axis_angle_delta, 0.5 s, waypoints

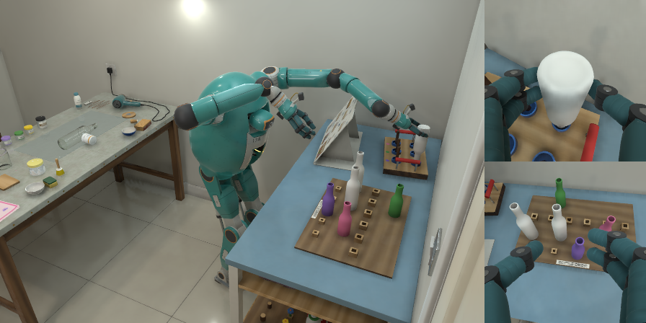R 499 -204 349, 72 26 -64, 35 -94 0, 47, tips 0 -33 145, 12 32 146, -12 31 147. L 778 330 199, 68 54 -49, 62 -78 0, 44, tips 0 30 145, 12 -31 146, -12 -31 147. Base. Camera 1109 -1456 1037, -51 69 -51, 81 59 -1

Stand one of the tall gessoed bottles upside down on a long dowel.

right position: 5.6 3.1 -1.9; rotation: -0.33 0.94 -0.07 7.0; gripper: 4.8; thumb: 0.0 0.1 0.0; index: 0.0 0.0 0.0; middle: 0.0 0.0 0.0
left position: 0.0 0.0 0.1; rotation: -0.72 0.68 -0.14 0.1; gripper: 4.6; thumb: 0.0 0.2 0.0; index: 0.0 -0.2 0.0; middle: 0.0 -0.2 0.0
base: 0.0 0.0 0.0
